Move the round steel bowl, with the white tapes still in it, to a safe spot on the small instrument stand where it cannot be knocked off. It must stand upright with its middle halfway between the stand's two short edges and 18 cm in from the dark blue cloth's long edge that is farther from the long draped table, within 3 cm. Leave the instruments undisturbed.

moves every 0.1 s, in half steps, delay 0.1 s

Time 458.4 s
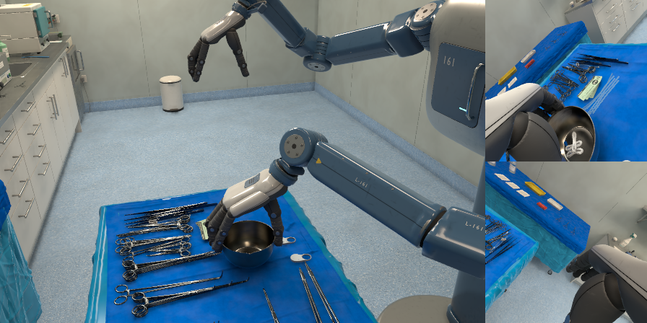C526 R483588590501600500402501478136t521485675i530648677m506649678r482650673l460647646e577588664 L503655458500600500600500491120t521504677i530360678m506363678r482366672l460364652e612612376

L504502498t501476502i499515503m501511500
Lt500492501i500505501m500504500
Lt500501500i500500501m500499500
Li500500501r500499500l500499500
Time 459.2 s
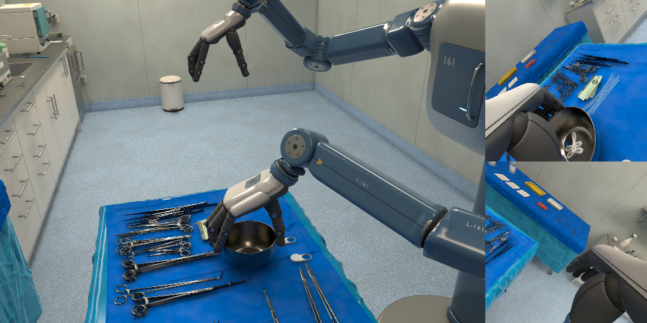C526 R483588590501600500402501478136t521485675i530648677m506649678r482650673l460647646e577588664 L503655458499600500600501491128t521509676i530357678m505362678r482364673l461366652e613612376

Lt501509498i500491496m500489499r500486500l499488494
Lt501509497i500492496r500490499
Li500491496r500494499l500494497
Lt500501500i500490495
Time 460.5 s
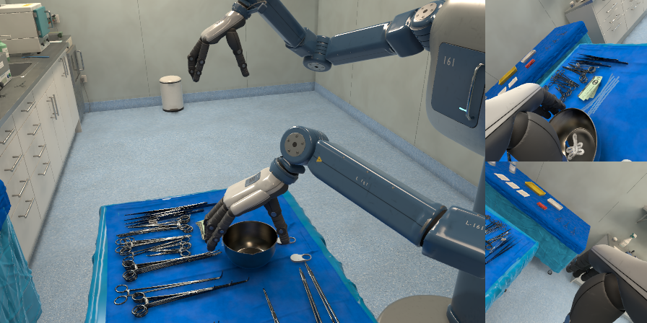C526 R483588590501600500402501478136t521485675i530648677m506649678r482650673l460647646e577588664 L503652458500600500600500491136t521519674i530347675m505347676r482347671l460351645e612612376

L508402494
L519392483i500501501e483452481
L530394473e492448473
L541404460
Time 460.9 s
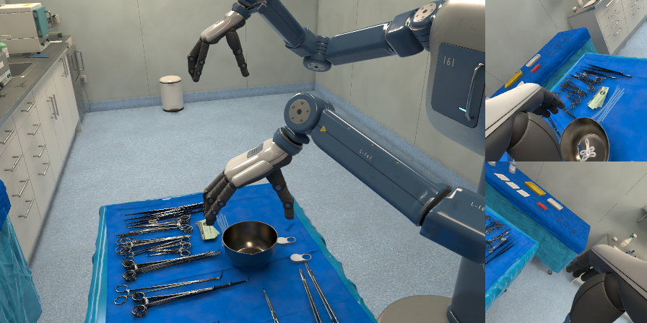C526 R483588590501600500402501478136t521485675i530648677m506649678r482650673l460647646e577588664 L505633456499600499600501491136t521522672i530346674m505345675r482345670l460348643e609605373

L551420453
L551442453
L543462463
R502498499 L523480479t500500501
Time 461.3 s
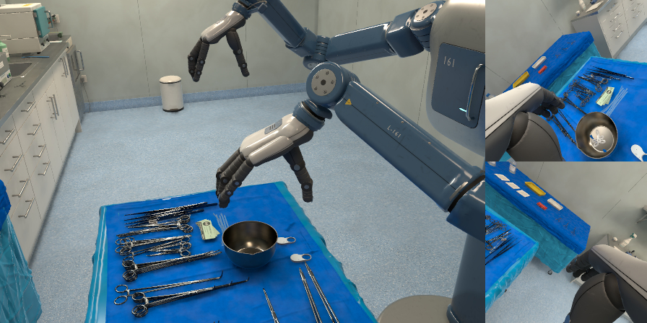C526 R484588590501600500402501478136t521485675i530648677m506649678r482650673l460647646e577589664 L515619447499600500600501491136t521522672i530346674m505345675r482345670l460348643e614597365

L509492491
L502498499
hold
hold
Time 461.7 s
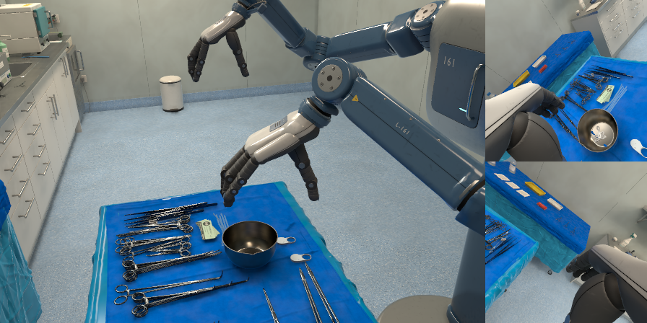C526 R483588590501600500402501478136t521485675i530648677m506649678r482650673l460647646e577589664 L516618446500600500600500491136t521522672i530346674m505345675r482345670l460348643e616596363

hold
hold
hold
hold
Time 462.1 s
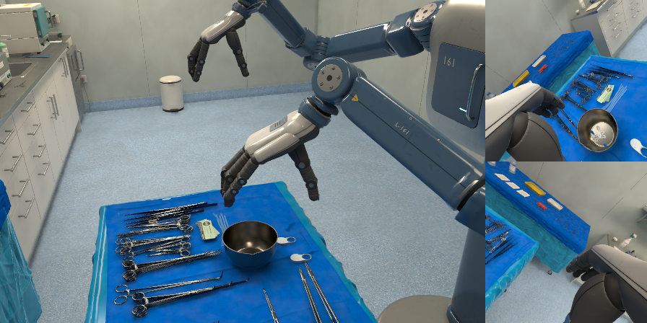C526 R483588590501600500402501478136t521485675i530648677m506649678r482650673l460647646e577589664 L516617446500600500600500491136t521522673i530346674m505345675r482345670l460348643e616595363

hold
hold
hold
hold
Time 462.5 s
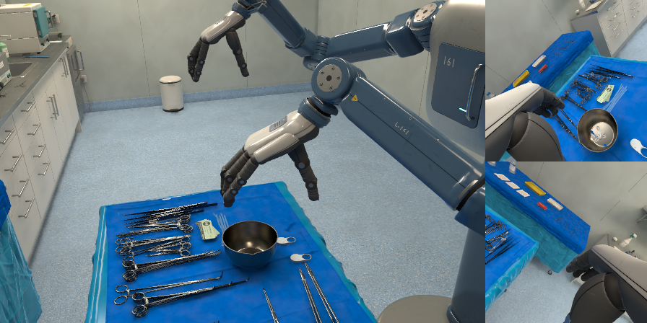C526 R483588590501600500402501478136t521485675i530648677m506649678r482650673l460647646e577589664 L516618446500600500600500491136t521522673i530346674m505345675r482345670l460348643e616595363

hold
hold
hold
hold
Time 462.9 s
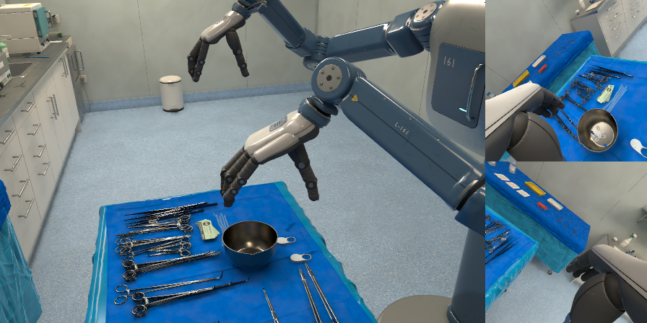C526 R483588590501600500402501478136t521485675i530648677m506649678r482650673l460647646e577589664 L516617446500600500600500491136t521522673i530346674m505345675r482345670l460348643e616595363

done
